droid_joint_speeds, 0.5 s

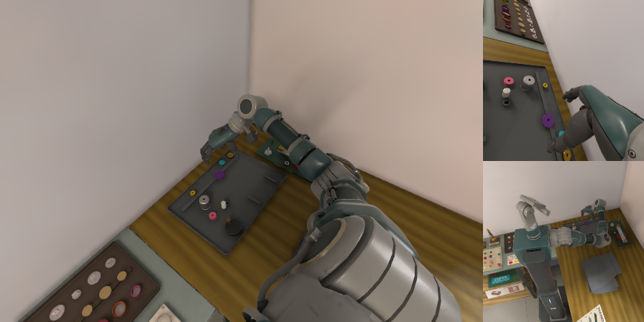R joints 19 50 -2 82 80 -80 -58, 518 -382 118, 2 -1 -100, 61 80 0, 93, tips 15 -7 124, 23 100 125, 6 102 125, -10 40 66, -21 39 59. Torso joints 763. Base. Head -46 48. Camera 108 -62 683, 47 -48 -75, -72 -70 0

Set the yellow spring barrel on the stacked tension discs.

[0.35, -0.20, -0.35, -0.11, 0.02, -0.29, -0.40, 0.49, 0.001, 0.036, 0.000, 0.001, -0.039, 0.000, 0.000, -0.039, 0.000, 0.000, 0.000, 0.000, 0.000, 0.000, 0.000, 0.000, 0.000, 0.000, 0.000, 0.00, 0.00]
